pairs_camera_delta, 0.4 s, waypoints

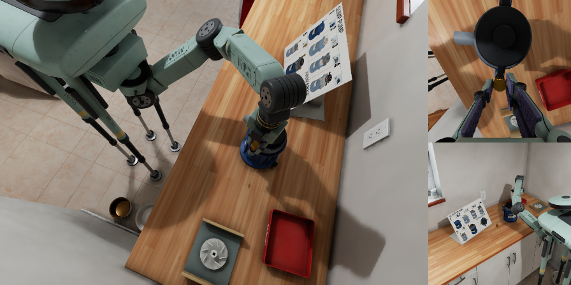R 130 2 635, -2 41 91, 76 60 -25, 25. Base. Camera 798, 2 -41 -91

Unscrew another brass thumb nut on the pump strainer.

rotation rx=+0.5 ry=-10.2 rz=-22.4 grip=+15 | base forward=+0 left=+0 turn_left=+0.0
